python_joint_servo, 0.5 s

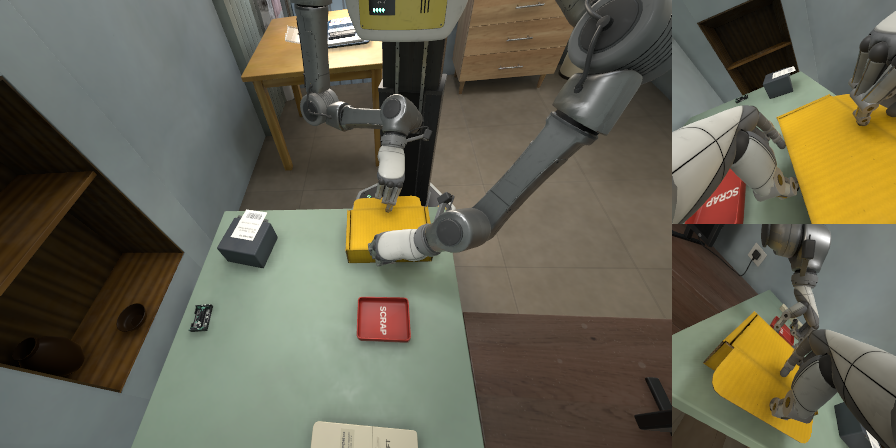R joints 13 7 -67 105 -33 -86 54, 458 49 79, 24 -15 -96, 95 22 21, 22, tips 14 22 134, 17 73 134, 7 47 77, -11 43 69. L joints 77 39 -128 77 20 27 71, 603 86 61, -22 -16 -96, -31 95 -8, 31, tips 13 -18 134, 16 -84 136, 7 -47 80, -11 -44 71. Torso joints 848. Base. Camera 988 182 715, -53 -31 -79, -33 93 -14
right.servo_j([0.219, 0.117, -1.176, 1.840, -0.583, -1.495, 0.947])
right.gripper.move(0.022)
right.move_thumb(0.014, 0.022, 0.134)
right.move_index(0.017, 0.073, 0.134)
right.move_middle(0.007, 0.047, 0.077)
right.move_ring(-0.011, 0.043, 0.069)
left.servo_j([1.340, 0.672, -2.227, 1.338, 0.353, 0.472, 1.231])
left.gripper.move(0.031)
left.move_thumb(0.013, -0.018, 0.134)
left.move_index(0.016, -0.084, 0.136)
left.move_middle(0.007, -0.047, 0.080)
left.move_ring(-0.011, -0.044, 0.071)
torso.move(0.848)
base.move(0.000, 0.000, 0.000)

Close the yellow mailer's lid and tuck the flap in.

right.servo_j([0.172, 0.209, -1.270, 1.737, -0.946, -1.285, 1.275])
right.gripper.move(0.016)
right.move_thumb(0.014, 0.026, 0.133)
right.move_index(0.017, 0.075, 0.135)
right.move_middle(0.007, 0.047, 0.074)
right.move_ring(-0.011, 0.043, 0.067)
left.servo_j([1.340, 0.669, -2.229, 1.333, 0.354, 0.476, 1.232])
left.move_index(0.016, -0.083, 0.136)
left.move_middle(0.007, -0.047, 0.079)
